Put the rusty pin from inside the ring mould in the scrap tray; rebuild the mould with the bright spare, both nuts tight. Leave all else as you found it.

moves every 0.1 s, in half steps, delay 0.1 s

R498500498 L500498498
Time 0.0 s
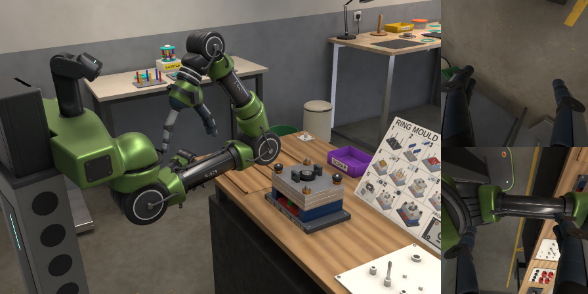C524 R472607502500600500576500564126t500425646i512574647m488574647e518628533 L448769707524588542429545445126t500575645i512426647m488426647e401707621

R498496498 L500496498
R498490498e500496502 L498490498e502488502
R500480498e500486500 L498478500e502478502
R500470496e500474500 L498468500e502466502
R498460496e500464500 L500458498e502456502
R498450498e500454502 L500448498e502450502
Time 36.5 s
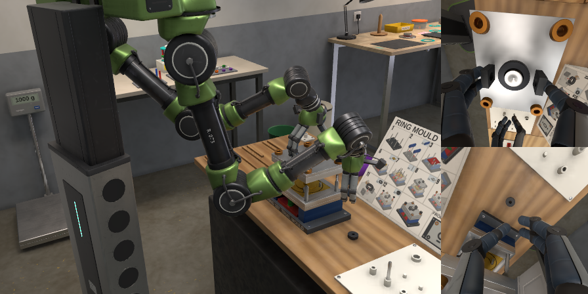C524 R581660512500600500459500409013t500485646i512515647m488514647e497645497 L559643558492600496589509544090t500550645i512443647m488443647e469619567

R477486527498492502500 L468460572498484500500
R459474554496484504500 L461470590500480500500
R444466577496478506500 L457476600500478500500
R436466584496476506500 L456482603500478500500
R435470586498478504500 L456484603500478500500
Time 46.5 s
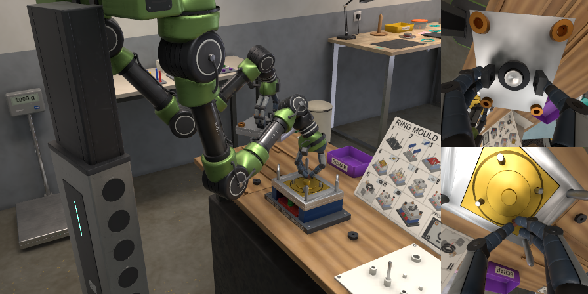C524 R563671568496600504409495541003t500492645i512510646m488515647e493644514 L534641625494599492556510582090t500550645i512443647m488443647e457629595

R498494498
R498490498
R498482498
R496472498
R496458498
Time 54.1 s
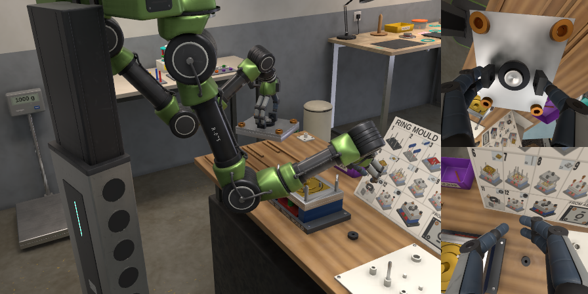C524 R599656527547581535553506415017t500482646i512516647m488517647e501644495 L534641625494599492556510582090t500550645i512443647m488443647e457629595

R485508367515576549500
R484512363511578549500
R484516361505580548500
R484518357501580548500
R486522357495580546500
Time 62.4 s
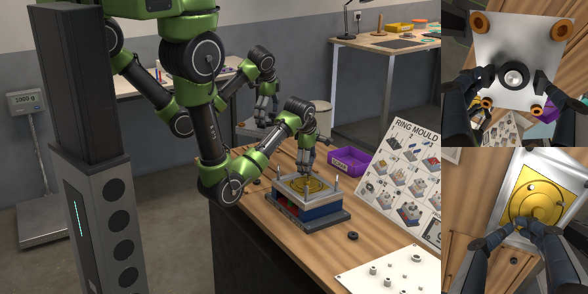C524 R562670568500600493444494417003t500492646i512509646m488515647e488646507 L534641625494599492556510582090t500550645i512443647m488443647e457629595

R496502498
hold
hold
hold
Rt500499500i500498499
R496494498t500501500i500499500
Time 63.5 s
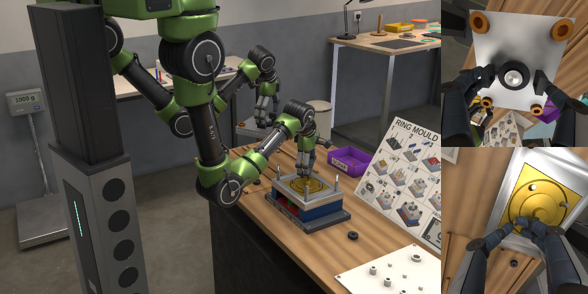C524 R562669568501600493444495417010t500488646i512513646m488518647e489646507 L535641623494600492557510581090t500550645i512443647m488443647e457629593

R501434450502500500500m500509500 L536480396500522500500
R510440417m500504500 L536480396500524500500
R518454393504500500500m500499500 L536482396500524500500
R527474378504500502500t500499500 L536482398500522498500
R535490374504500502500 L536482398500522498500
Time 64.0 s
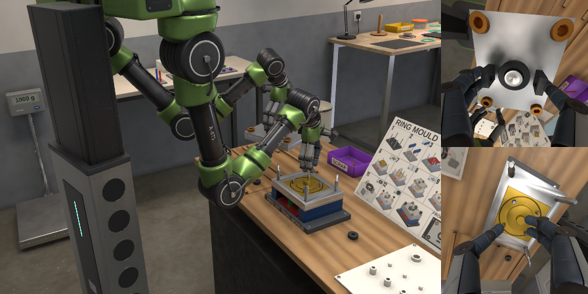C524 R564657553501600495444497417036t500473645i512526646m488527647e489646504 L544640600493600494571510570090t500550645i512443647m488443647e461627584

R543506375504500500500 L536482398500522500500
R550518381504500500500 L536486398500522500500
R556534389 L536488398498522500500
R560548397502500500500 L536490398498522500500
R561566409502500500500 L534492398500524500500
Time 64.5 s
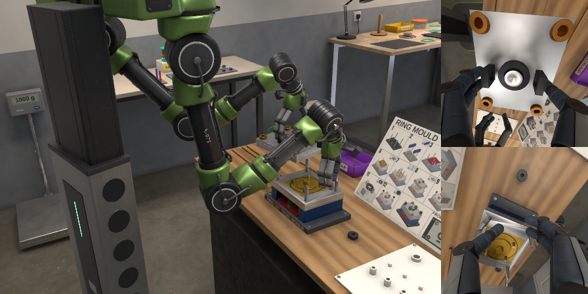C524 R575661527500600499444499417036t500473645i512526646m488526647e490646499 L552640578492600495581510558090t500550645i512443647m488443647e466623575

R560580423 L535496400500522500500
R547594445 L529508410500520500500
R530594464 L524514427500516500500
R513568481500502498500 L512510455500510500500
R502534494
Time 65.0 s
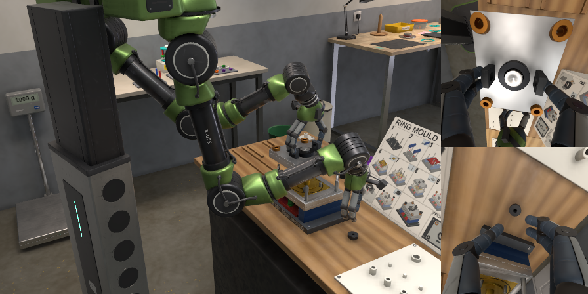C524 R586678514499600500444500417036t500473645i512526646m488526647e492646497 L559644559490599496589510545090t500550645i512443647m488443647e469619568

hold
hold
R496496500
hold
L498486498
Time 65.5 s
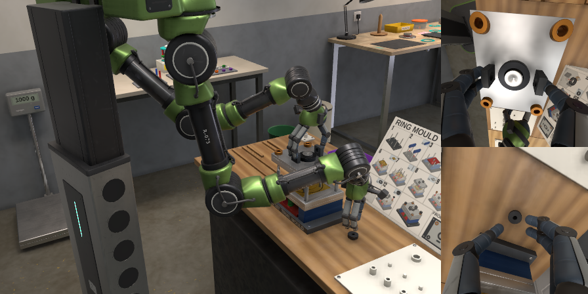C524 R586683513500600500444500417036t500473645i512526646m488526647e492646497 L560645557490599497589510544090t500550645i512443647m488443647e469619567

hold
L496490498
L496496500
L496504500
L496506500
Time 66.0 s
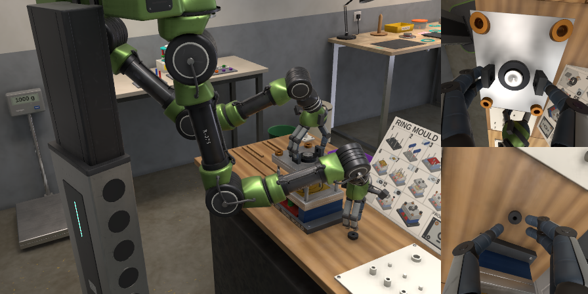C524 R586683513500600500444500417036t500473645i512526646m488526647e492646497 L560647557490599497589510544090t500550645i512443647m488443647e469619567

L496506500
L496506500
L496508500
L496510500
L496512500
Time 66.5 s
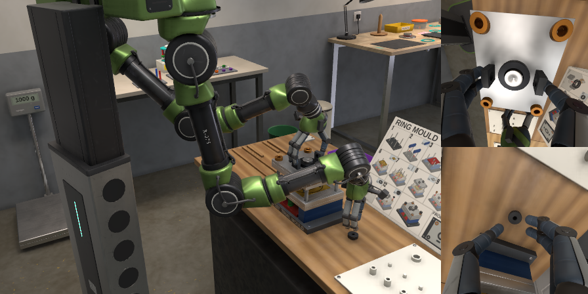C524 R586683513500600500444500417036t500473645i512526646m488526647e492646497 L560652557490599497589510544090t500550645i512443647m488443647e468621567

L496514500500500500500
L496516500
L496516500
L496514500
L496510500
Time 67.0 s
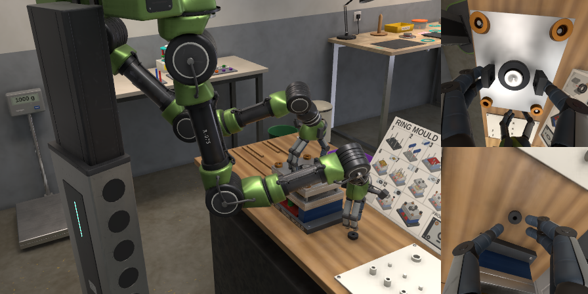C524 R586683513500600500444500417036t500473645i512526646m488526647e492646497 L560658557490599497589511544090t500550645i512443647m488443647e466622567

L496506498
L498502500
L498498500
L498494500
hold
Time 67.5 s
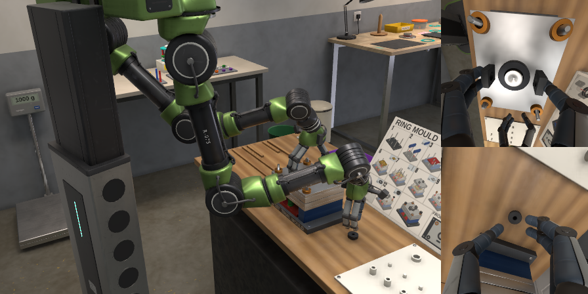C524 R586683513500600500444500417036t500473645i512526646m488526647e492646497 L560662557490599497589510544090t500550645i512443647m488443647e466622567

hold
L496500498t500463494i500532499m500532499
L496498498t500487500i500511501m500511501
Lt500501500i500499500m500499500
L494496498t500502500i500498500m500498500
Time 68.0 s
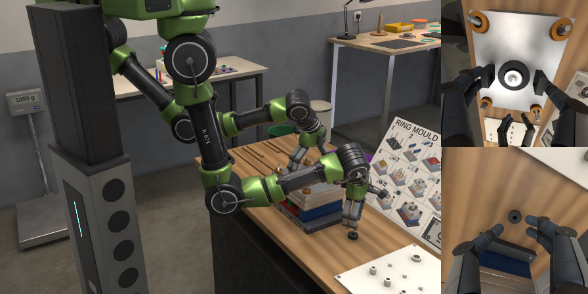C524 R586683513500600500444500417036t500473645i512526646m488526647e492646497 L560662557491600497589510544092t500551645i512442647m488442647e466622567

Lt500503500i500497500m500497500
L494496500t500503500i500496500m500496500
L494488500t500509500i500496500m500496500
L496478502t500509501i500499500m500499500
L496466502t500506501i500503500m500502500
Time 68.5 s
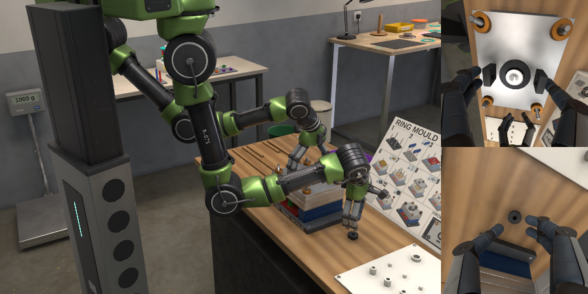C524 R586683513500600500444500417036t500473645i512526646m488526647e492646497 L560660556490599497589510544107t500561645i512437647m488437647e466622567

L496460500t500501501m500504500
L496468500t500498500m500503500
hold
hold
L498496500t500499500
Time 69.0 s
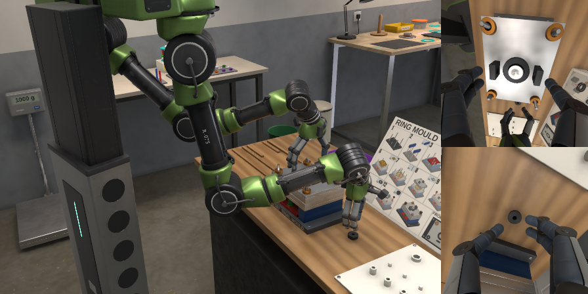C524 R586683513500600500444500417036t500473645i512526646m488526647e492646497 L560655557490599497589510544103t500561645i512440647m488440647e467621567

hold
hold
L488484509502494500500t500492500i500508500m500508500
L477470519502488500500t500488500i500512500m500512500
L456464542504474498500t500488500i500512500m500512500
L437470562504460498500t500488500i500512500m500512500
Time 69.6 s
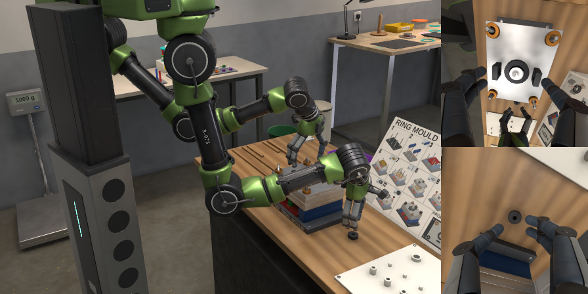C524 R586683513500600500444500417036t500473645i512526646m488526647e492646497 L557651560491600497586509550083t500551646i512450647m488450647e466622568

L424482578504448498500t500488500i500512500m500512500
L416496585504442498500t500488500i500512500m500512500
L415512589506440498500t500488500i500512500m500512500
L413524589506440498500t500488500i500512500m500512500
L415536589506440498500t500499500i500501500m500501500
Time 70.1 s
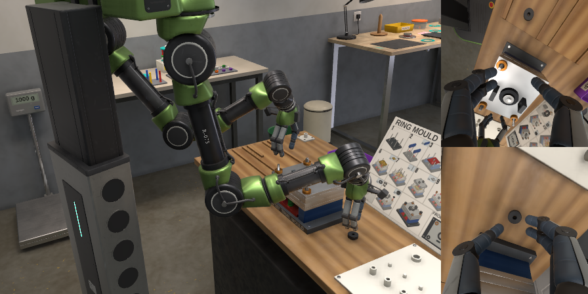C524 R586683513500600500444500417036t500473645i512526646m488526647e492646497 L542651576495600497562506578053t500536646i512465647m488465647e458630573

L419548587506440498500t500488497i500509498m500509498
L424562582506442498500t500496500i500503500m500504500
L430574576506446496500t500495500i500505500m500505500
L439588565504452496500t500497500i500502500m500502500
L451598553504460498500t500482494i500514496m500514496
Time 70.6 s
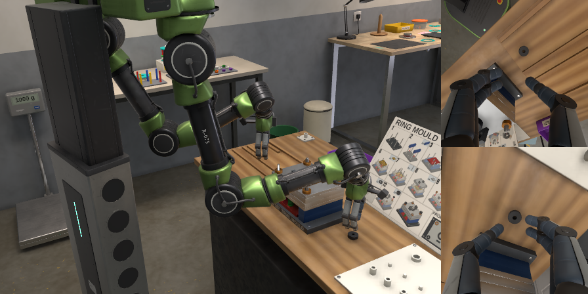C524 R586683513500600500444500417036t500473645i512526646m488526647e492646497 L525665596499600499520501598037t500527645i512472646m488473646e441639580

L466598536504472498500t500501500i500502500m500501500
L477588521502484500500t500504501
L489556511t500510503
Li500497501
L496506502
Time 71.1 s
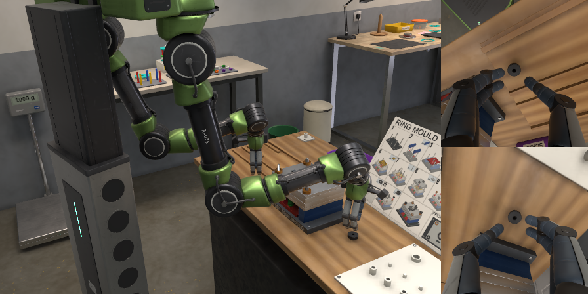C524 R586683513500600500444500417036t500473645i512526646m488526647e492646497 L521682601499600500507500600035t500526645i512475646m488474646e435642581

hold
hold
L498498500
R498510500 L500510500
R498530502 L500532500
R498542504 L500544500
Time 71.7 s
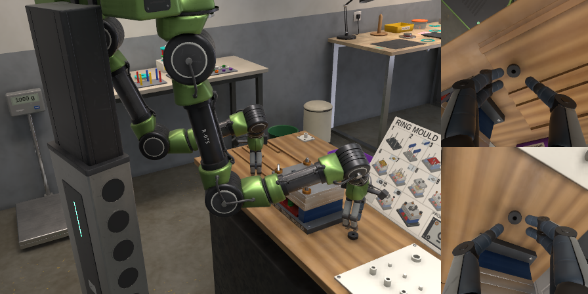C524 R586685513500600500444500417036t500473645i512526646m488526647e492646497 L521684601500600500508500600035t500527645i512474646m488474646e435642581

R498542504 L498544500
R498536502 L498536500
R498530500 L498532500
R496522500 L498524500
R498512500 L498514500
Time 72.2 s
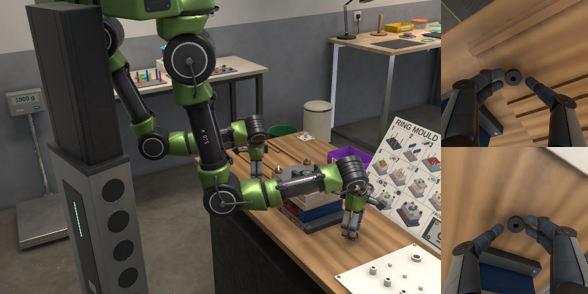C524 R586693513500600500444500417036t500473645i512526646m488526647e490646497 L521692601499600500508500600035t500527645i512474646m488474646e434642581

hold
hold
R498498500
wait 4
R498498502
hold
hold
hold
Rt500503500i500497500m500496500 Lt500496500i500504500m500504500
Rt500504500i500496500m500495500
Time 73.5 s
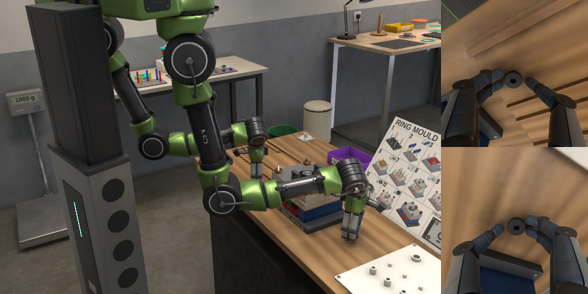C524 R587694514500600500444500417035t500474645i512526646m488526647e490646497 L521693601500600500508500600034t500526645i512475646m488474646e434642581

Rt500504500m500495500 Lt500496500i500505500m500504500
Rt500504500i500496500m500495500 Lt500496500i500505500m500504500
Rt500504500i500496500m500495500 Lt500496500i500504500m500504500
Rt500504500i500496500m500495500 Lt500496500i500505500m500504500
Rt500501500i500496500m500495500 Lt500501500i500499500m500504500
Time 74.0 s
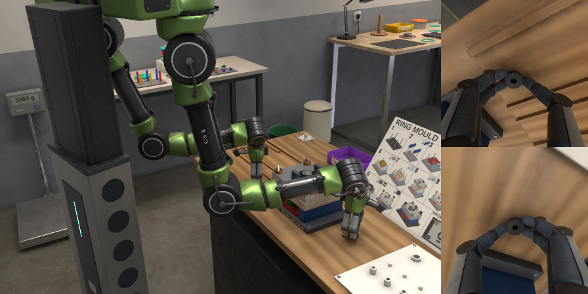C524 R587694514500600500444500417024t500479645i512520646m488519647e490646497 L521693601500600500508500600024t500521645i512480647m488480647e434642581

Rt500502499i500499500m500497499 Lt500497499i500503499m500502499
Rt500510496i500494498m500492497 Lt500489496i500508497m500507497
Rt500518493i500489496m500488495 Lt500482493i500513495m500511496
Rt500519492i500487495m500486494 Lt500486495i500510497m500509497
Ri500486495m500485494 Lt500488496i500510497
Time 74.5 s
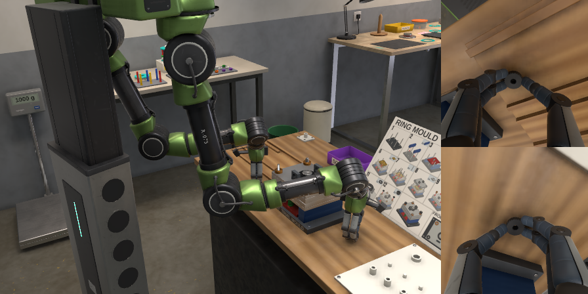C524 R587694514500600500444500417020t500481644i512519646m488518647e490646497 L521693601500600500508500600020t500519644i512481646m488481646e434642581

Rt500517494 Li500511497m500510497
Rt500516494 Lt500488496
Li500512496
Lt500487495m500511496
hold
R498484500 L498486500t500486495m500512496
R498462500500498500500 L498462498i500513495
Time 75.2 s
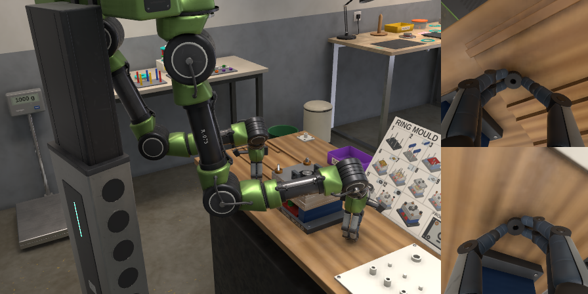C524 R587694514500600500444500417020t500481644i512519646m488518646e490646497 L521693601499600500508500600020t500519644i512481646m488481646e434642581

R496428508500496500500 L501428490500506498500
R495396520500494500500 L505396478500514500500t500485494
R492374536500488500500 L514378461500524500500i500513495m500513496
R489366555500482500500 L523370443500536500500t500484494i500514495
R486372573500476500500 L534378424500548500500m500514495
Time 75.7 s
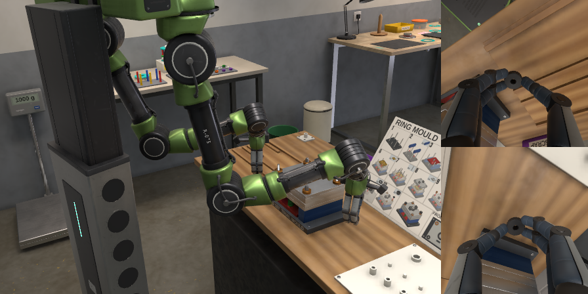C524 R586675518501600500448500415020t500481644i512519646m488518646e495645498 L523674596500600500517500599020t500519644i512481646m488481646e437641579

R481382591500472502500 L541388410500556500500
R476400601500468502500 L549408399500562500500
R472426610500466502500 L554428395500564500500
R473460598500470500500 L551462405500558500500
R478498573502478500500 L538496428500542500500
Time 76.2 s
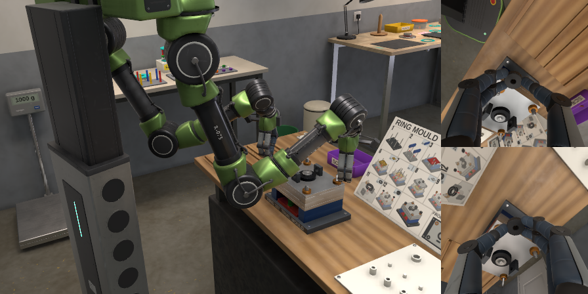C524 R582653538500600499468500405020t500481644i512519646m488518646e505642505 L533654576500600501557500582020t500519644i512482646m488481646e447636572

R484518543502486500500 L522514457498526500500
L509514479
R494506506
R496500502 L498500498500502498500
L498498500500500498500
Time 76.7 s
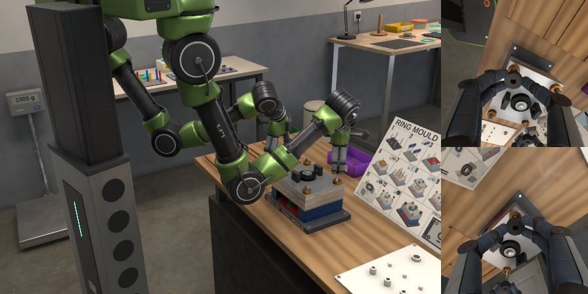C524 R580655546500600500476500403020t500481644i512519646m488518646e504642506 L538655568499600500569500572020t500519644i512482646m488481646e448635571

hold
L498500500
R498502500 L496504500
R498506498 L496508500
R496512498 L496510500
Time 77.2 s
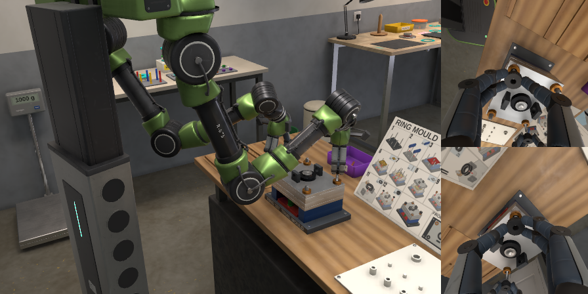C524 R581656546500600500476500403020t500481644i512519646m488518646e504642506 L538656568500600500569500572020t500519644i512482646m488481646e448635571

R496514498 L498512500
R498514500 L498514500
R498514500500500500500 L498516502
R498514500 L496516502
R496514500 L496514500
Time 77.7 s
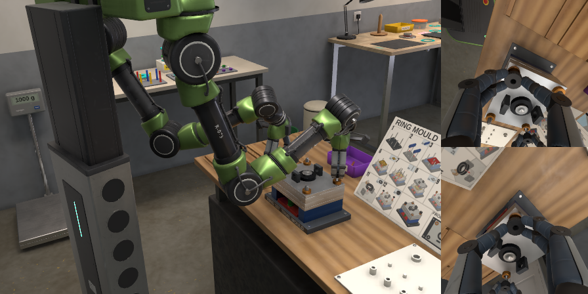C524 R580659546500600500476500403020t500481644i512519646m488518646e503643505 L538659568500600500569500572020t500519644i512482646m488481646e447636571

Ri500485494 L496510500
hold
R498500500 L498500500
hold
hold
Rt500508498i500493498m500492498 Lt500492498i500508498m500507498
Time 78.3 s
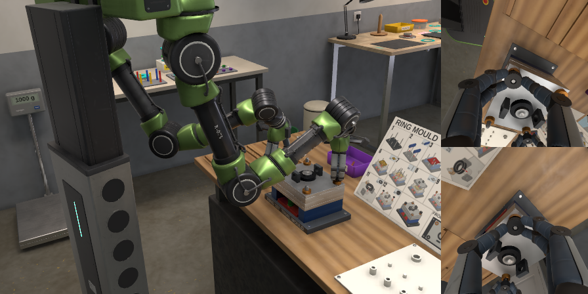C524 R580661546500600500476500403022t500479645i512519646m488518647e502643505 L538661568500600500569500572022t500521645i512481646m488481646e446636571

Rt500499500i500499500m500499500 Lt500501500i500501500m500501500
Rt500499500i500501500m500502500 Lt500501500i500499500m500499500
Rt500498500i500502500m500503500 Lt500502500i500498500m500498500
Ri500502500
Rm500501500
R514498499 L484500503
R542498498 L460500510
R529498510 L471502492
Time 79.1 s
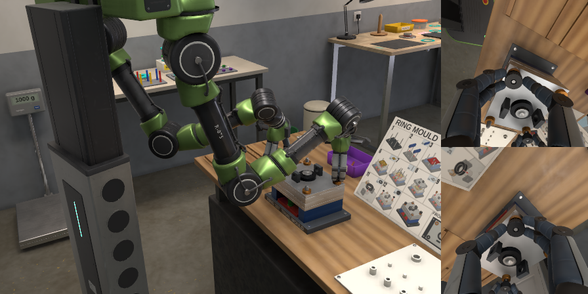C524 R583661545500600500476500403027t500478645i512521646m488524647e504642506 L535661569500600500569500572027t500523645i512479646m488479646e444637572

R476498535m500496499 L521500451t500498499
R418498533 L565500440t500497499
R386498502500500500500m500487497 L584500469t500493498
R430500466i500491498m500486497 L538498534t500494499i500499500m500499500
R533498436i500491498m500498499 L453496599t500500501
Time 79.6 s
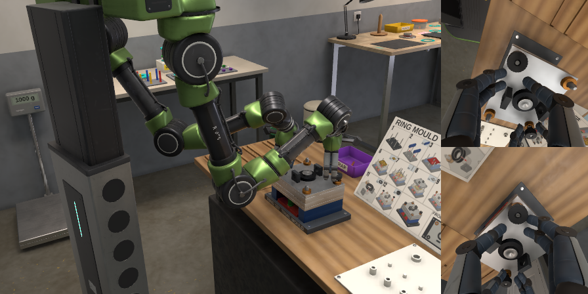C524 R572661547500600500476500403026t500478645i512523646m488519646e495645504 L545661564500600501569500572025t500521644i512479646m488479646e452633569

R612498452t500499500i500498500m500503501 L397498596t500502501i500498500m500498500
R634498499i500501501m500505501 L388502544i500511498m500499500
R576500540t500511498i500502501 L452502467m500511498
R462500570 L546502391t500501500i500502499m500504499
R379498551t500501500 L601498398t500501500i500501500m500501500
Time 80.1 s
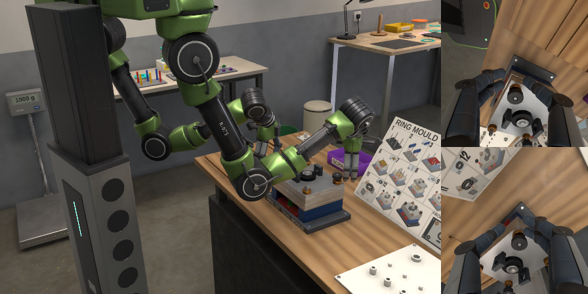C524 R589661546499600500476500403028t500476645i512522647m488522647e510640506 L531661571501600500569500572028t500523645i512477647m488477646e440640574

R352498502i500501500 L604496456i500499500
R414498461t500499500m500484497 L538494542
R526496434i500492498m500494499 L446496613
R612498452m500499500 L394498604
R636500499i500499500 L388504544i500510498
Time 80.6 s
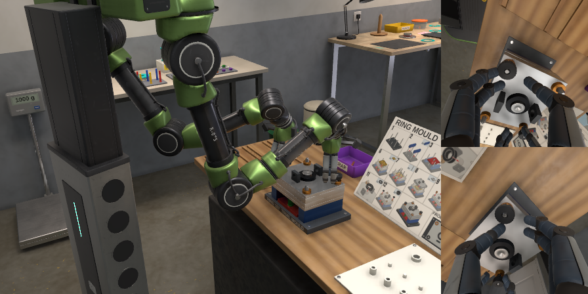C524 R579661542500600501477501403038t500467647i512523646m488522646e501643504 L536661573500600500569500572037t500524645i512472647m488468648e445637573

R576502538t500510499 L454504462i500506499m500510498
R462502568 L546502391i500502500
R378498549t500501500 L599496398m500501500
R350498502 L602494458
R414496461m500484497 L538496542
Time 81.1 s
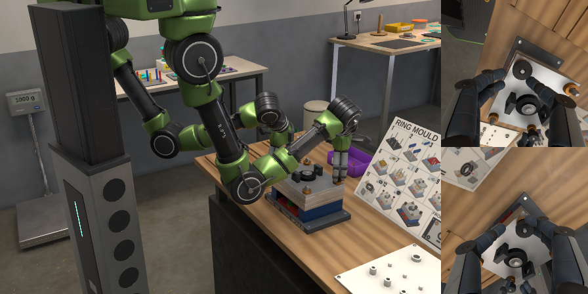C524 R580661549500600499476500403038t500476645i512532648m488531648e504642507 L542662561500600501569500572032t500526646i512477647m488477646e447636569

R529496436i500492498m500494499 L448498613
R614498452i500498500m500498500 L396500604
R638502498i500499500m500501500 L390504544i500510498
R576502538t500510498 L454502462m500511498
R460500568 L544502391m500504499
